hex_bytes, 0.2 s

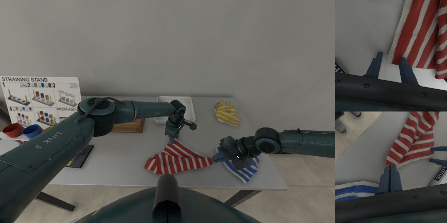R 202 502 250, -45 88 16, -75 -47 46, 2. L 35 563 391, -2 100 -3, -57 -4 -82, 36. Base. Head 0 43. Camera 577, 0 68 73, 100 0 0

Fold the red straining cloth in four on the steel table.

800800800800800800F6F7FC802815800800800AB1800800800800800
